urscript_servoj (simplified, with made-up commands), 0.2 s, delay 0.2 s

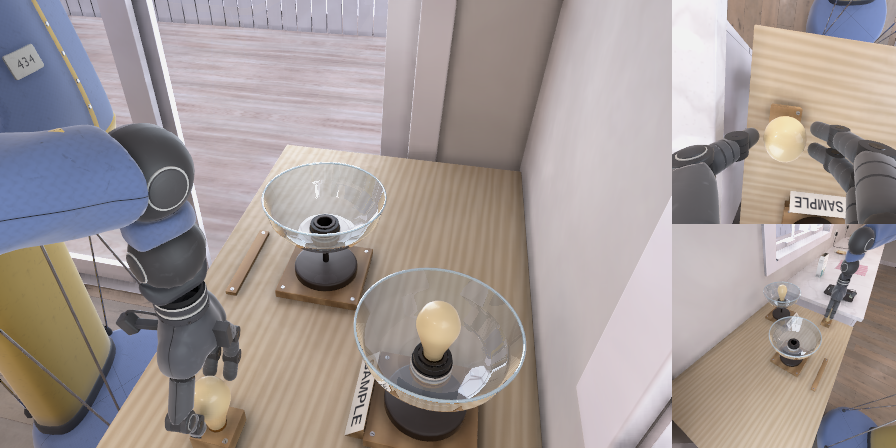R joints 126 72 -136 127 -76 2 56, 535 -477 105, -1 0 -100, 9 100 0, 65, tips 0 -44 177, 15 43 178, -15 43 178. Torso joints 724. Base. Camera 743 -850 713, -6 78 -63, 100 7 -1
servoj([2.2069, 1.2645, -2.3693, 2.2232, -1.3243, 0.0366, 0.9831])
rq_move(146)
set_thumb([0.000, -0.044, 0.177])
set_index([0.015, 0.043, 0.178])
set_middle([-0.015, 0.043, 0.178])
set_torso([0.724])
set_base([0.000, 0.000, 0.0000])

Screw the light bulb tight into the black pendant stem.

servoj([2.1992, 1.2677, -2.3695, 2.2236, -1.3172, 0.0269, 0.9809])
rq_move(168)
set_thumb([0.000, -0.037, 0.177])
set_index([0.015, 0.037, 0.178])
set_middle([-0.015, 0.036, 0.178])
set_base([0.000, 0.000, 0.0001])
